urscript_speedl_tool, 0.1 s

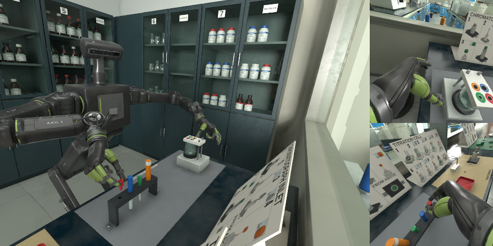R -172 322 452, 70 71 -13, -18 0 -98, 3, tips 15 34 124, 16 61 126, 6 44 67, -10 41 59, -21 40 54. L 144 355 890, -16 70 -70, -98 0 22, 96, tips 15 12 123, 24 -106 124, 6 -106 125, -10 -40 66, -21 -39 60. Base. Camera 1310, 2 29 96, 100 -7 0

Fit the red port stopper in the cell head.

speedl(in_tool([0.159, -0.123, -0.088, 0.28, 0.01, -0.29]), a=5) # right
rq_move(255) # right
set_thumb([0.000, 0.000, 0.000]) # right
set_index([0.000, 0.000, 0.000]) # right
set_middle([0.000, 0.000, 0.000]) # right
set_ring([0.000, 0.000, 0.000]) # right
set_little([0.000, 0.000, 0.000]) # right
speedl(in_tool([0.000, 0.000, 0.000, 0.00, 0.00, 0.00]), a=5) # left
rq_move(0) # left
set_thumb([0.000, 0.000, 0.000]) # left
set_index([0.000, 0.000, 0.000]) # left
set_middle([0.000, 0.000, 0.000]) # left
set_ring([0.000, 0.000, 0.000]) # left
set_little([0.000, 0.000, 0.000]) # left
set_base([0.000, 0.000, 0.00])
